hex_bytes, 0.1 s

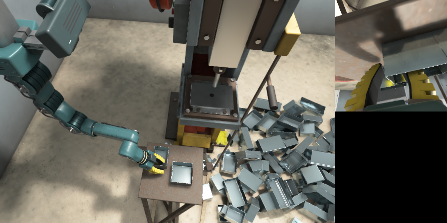R -23 1086 370, 63 77 -6, 9 0 100, 33. Camera 1109, 0 84 55, 100 -1 0

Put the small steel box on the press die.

8047FC7FE800800800FFC
